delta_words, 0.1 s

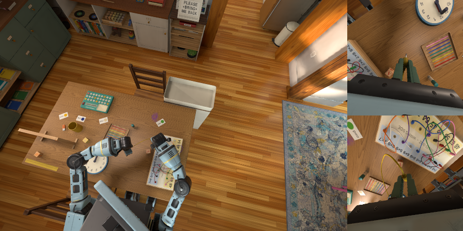R -97 1123 154, -17 98 -9, 51 1 -86, 11. L -329 1174 131, -22 97 -13, -53 -1 85, 12. Base. Camera 1417, 3 94 34, 100 -4 0

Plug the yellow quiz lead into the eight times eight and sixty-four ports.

R right 33 up 26 near 16 tipaway 6 ccw 13 tipright 8 close 11 L right 38 up 49 away 12 tipaway 5 cw 2 tipright 8 close 12 B500500500
